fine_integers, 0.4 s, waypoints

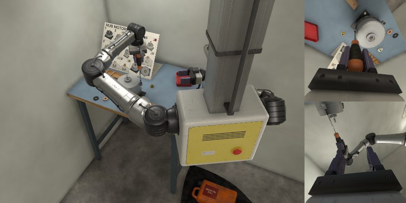R 452 63 1008, -3 100 0, -100 -3 0, 56. L 559 289 1073, 0 0 -100, -4 100 0, 29. Base. Camera -668 272 1922, 72 -3 -69, -8 -100 -4
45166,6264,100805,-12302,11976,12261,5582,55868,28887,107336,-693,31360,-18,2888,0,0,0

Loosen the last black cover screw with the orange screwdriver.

45177,6275,100807,-12293,11969,12261,5582,56083,29135,107340,14324,27958,-13,2296,-7,1,-2
